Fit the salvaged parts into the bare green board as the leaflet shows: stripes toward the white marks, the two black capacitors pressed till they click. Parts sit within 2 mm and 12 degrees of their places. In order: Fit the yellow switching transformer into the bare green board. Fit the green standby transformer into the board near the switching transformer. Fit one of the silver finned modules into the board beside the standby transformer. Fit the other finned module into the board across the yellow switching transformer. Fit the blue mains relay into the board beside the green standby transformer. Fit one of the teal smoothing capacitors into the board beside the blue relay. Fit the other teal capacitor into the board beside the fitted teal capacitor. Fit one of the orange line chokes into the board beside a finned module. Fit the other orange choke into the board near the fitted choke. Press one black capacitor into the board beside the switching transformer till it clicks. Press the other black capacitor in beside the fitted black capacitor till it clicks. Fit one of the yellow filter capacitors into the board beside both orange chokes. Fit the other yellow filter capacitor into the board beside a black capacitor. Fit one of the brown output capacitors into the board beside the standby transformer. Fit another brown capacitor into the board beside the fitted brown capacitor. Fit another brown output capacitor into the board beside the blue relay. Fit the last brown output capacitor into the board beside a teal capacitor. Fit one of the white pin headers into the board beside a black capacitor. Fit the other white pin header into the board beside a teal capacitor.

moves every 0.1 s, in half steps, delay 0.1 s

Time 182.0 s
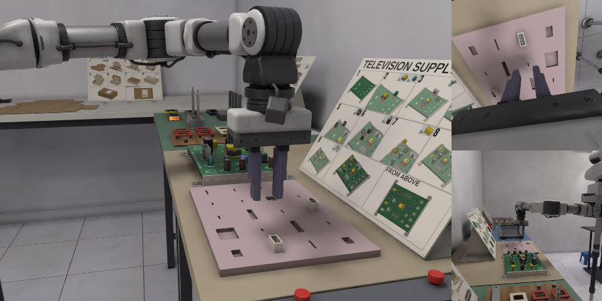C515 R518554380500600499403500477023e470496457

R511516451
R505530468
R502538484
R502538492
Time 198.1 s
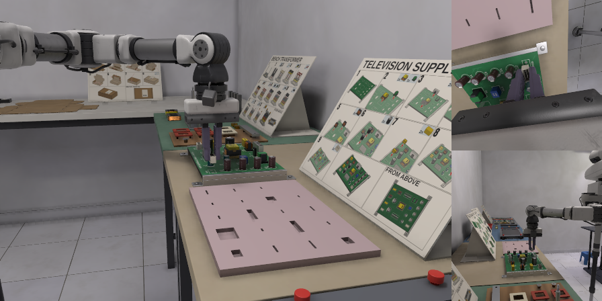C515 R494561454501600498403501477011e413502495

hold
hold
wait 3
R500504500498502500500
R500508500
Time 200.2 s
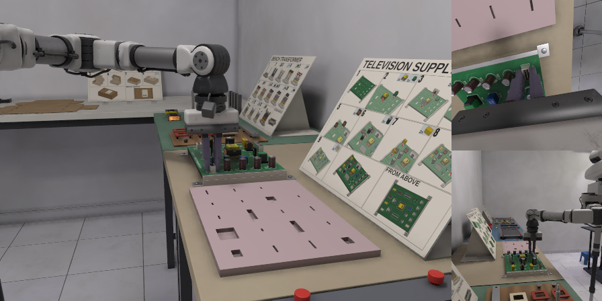C515 R494564454501600498402501478011e413503495

hold
hold
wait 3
R500490500
R502478500500500500540
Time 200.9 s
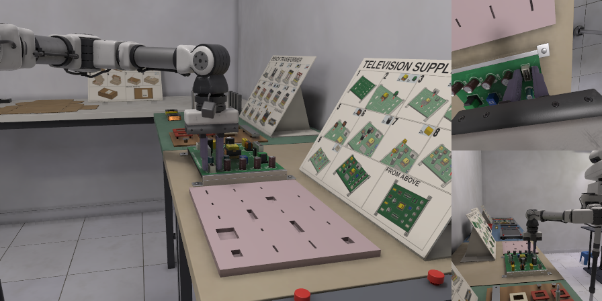C515 R494564454501600498402501478020e413503495

R507450504500500500540
R514426509500500502540
R527410518502500502540
R534408522503500503540
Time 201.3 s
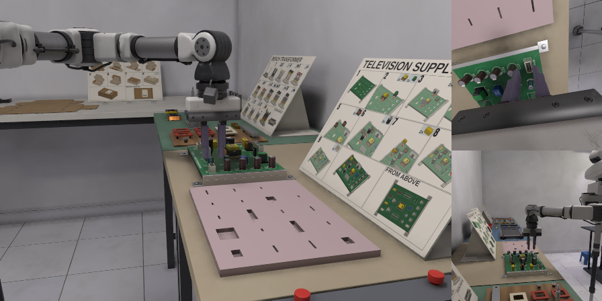C515 R496553455501600498402500478037e415496495

R532408522502500500540
R525410516502500500540
R514420511502500500540
R507438504502500500533
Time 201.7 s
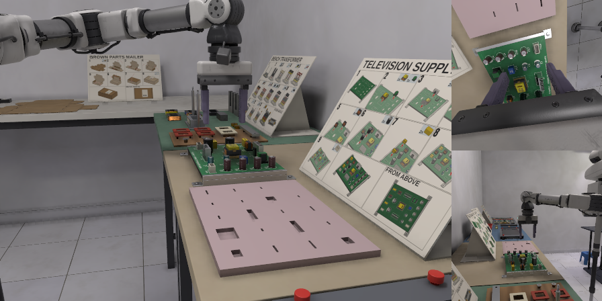C515 R501533459500600500402500478091e419486493

R502462502
R500482502
hold
hold
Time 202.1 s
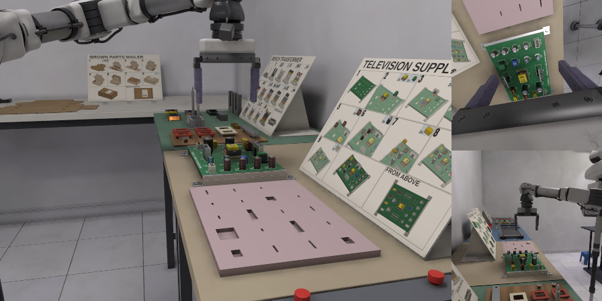C515 R502528459500600500402500478110e420484492

hold
hold
hold
hold
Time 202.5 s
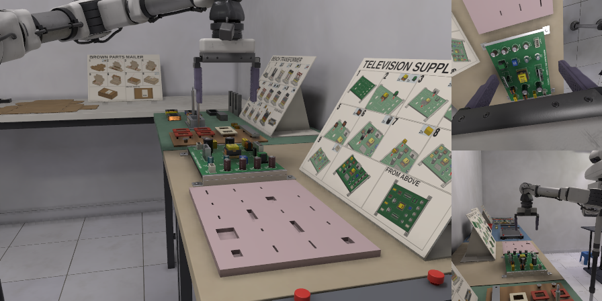C515 R502528459500600500402500478110e420484492

hold
hold
hold
hold
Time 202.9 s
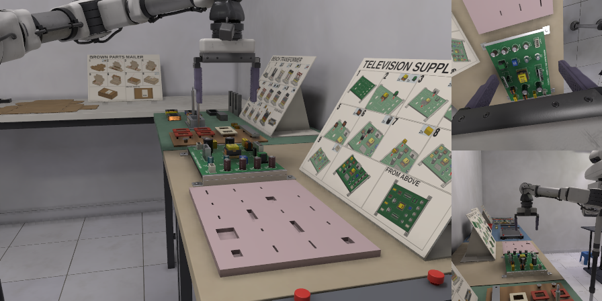C515 R502528459500600500402500478110e420484492

done
